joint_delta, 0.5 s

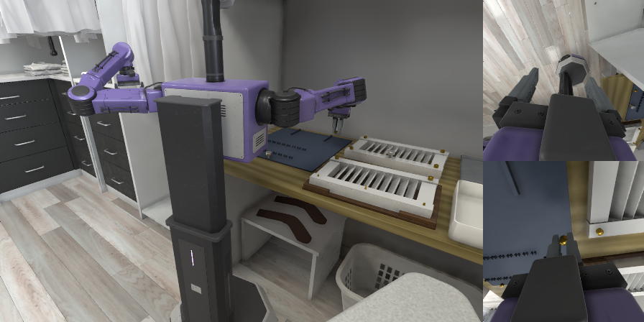R joints 99 41 70 61 -47 -98 58, 632 -338 113, 0 0 -100, -17 -99 0, 15. L joints 90 141 121 125 -6 -153 103, 147 535 290, 0 0 -100, 77 -64 0, 94. Torso joints 809. Base. Camera -744 -513 528, 81 43 -40, 46 -89 -2

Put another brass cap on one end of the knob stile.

R505508499515497501506485 L503507500501502498496500 B444500507
